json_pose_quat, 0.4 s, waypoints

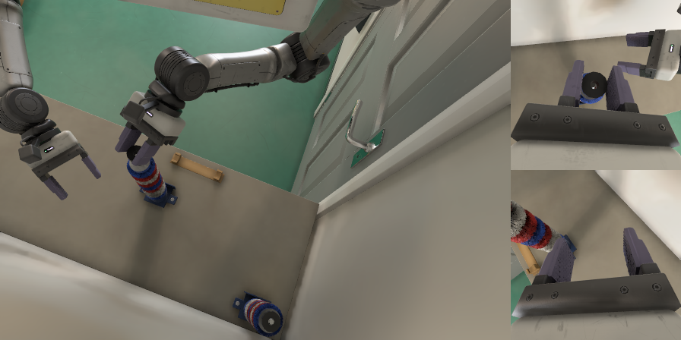R 285 -254 180, 60 59 -55, 70 -71 0, 67. L 244 -122 293, 70 -45 -55, -54 -84 0, 32. Base. Camera 459 55 841, -36 9 -93, -9 99 13
{"right": {"position": [0.285, -0.254, 0.180], "rotation": [0.181, -0.814, -0.333, -0.441], "gripper": 0.067}, "left": {"position": [0.244, -0.122, 0.293], "rotation": [0.134, 0.845, -0.246, 0.455], "gripper": 0.032}, "base": [0.000, 0.000, 0.000]}

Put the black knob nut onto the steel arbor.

{"right": {"position": [0.285, -0.255, 0.180]}, "left": {"position": [0.245, -0.123, 0.288], "rotation": [0.136, 0.843, -0.245, 0.458], "gripper": 0.029}}
